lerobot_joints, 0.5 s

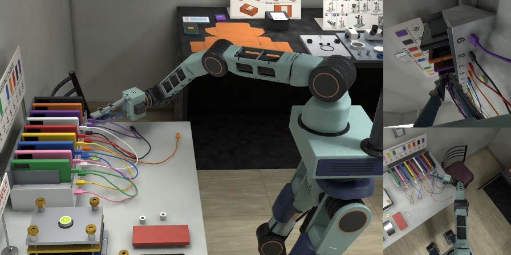R joints 36 91 -15 48 112 90 133, 711 -245 122, 79 61 0, 0 0 -100, 12. Torso joints 419. Base. Camera 532 1285 1041, -8 -84 -53, -100 7 4
{"j1.pos": 35.9, "j2.pos": 90.9, "j3.pos": -14.5, "j4.pos": 47.6, "j5.pos": 111.7, "j6.pos": 89.5, "j7.pos": 133.3, "grip.pos": 9, "t1.pos": 419.1, "forward.pos": 0.0, "left.pos": 0.0, "turn_left.pos": 0.0}

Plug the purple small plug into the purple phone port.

{"j1.pos": 36.0, "j2.pos": 92.4, "j3.pos": -14.3, "j4.pos": 44.1, "j5.pos": 111.7, "j6.pos": 88.1, "j7.pos": 135.3, "grip.pos": 0, "t1.pos": 419.2, "forward.pos": 0.0, "left.pos": -0.1, "turn_left.pos": 0.0}
